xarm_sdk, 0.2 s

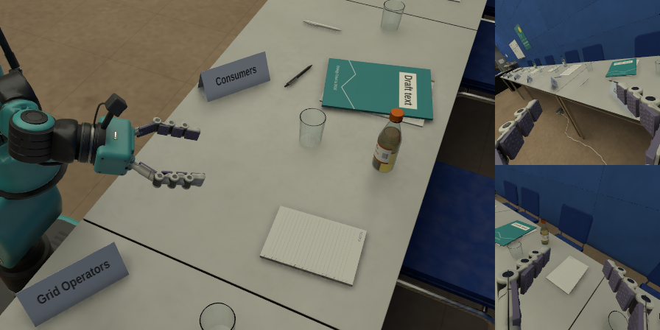R 70 -595 357, 54 -77 -34, -83 -55 -7, 91. L 550 -13 337, 70 -70 -14, -72 -68 -14, 116. Camera -416 -935 992, 59 30 -75, 44 -90 -1
right.set_servo_cartesian([69.8, -594.7, 357.2, -168.4, -69.6, -67.3])
right.set_gripper_position(665)
left.set_servo_cartesian([549.7, -12.7, 337.1, -135.0, -78.7, -90.8])
left.set_gripper_position(850)

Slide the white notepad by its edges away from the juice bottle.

right.set_servo_cartesian([83.8, -628.0, 333.9, -180.1, -63.2, -58.1])
right.set_gripper_position(372)
left.set_servo_cartesian([549.8, -13.3, 336.5, -134.7, -78.7, -91.0])
